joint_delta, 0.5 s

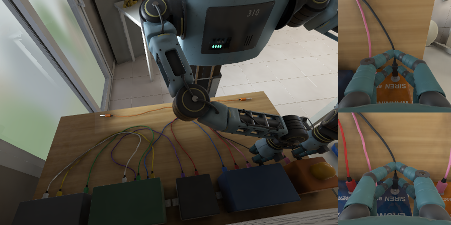R joints 63 -7 -94 67 66 -79 -14, 398 111 48, -1 1 -100, -3 100 1, 0, tips 19 -3 131, 19 6 131, -19 13 131, -19 -10 130. L joints 57 64 -86 109 67 -70 -44, 399 274 48, 0 0 -100, 5 100 0, 0, tips 18 3 131, 19 -6 132, -19 -11 131, -19 13 131. Torso joints 793. Base. Camera 575 -256 674, -59 5 -81, 13 99 -4

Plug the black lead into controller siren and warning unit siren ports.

R502478511427509510448500t500527481i500460468m500461473r500537473 L509464508441515495473500t500472481i500540466m500538472r500462473 B499500500
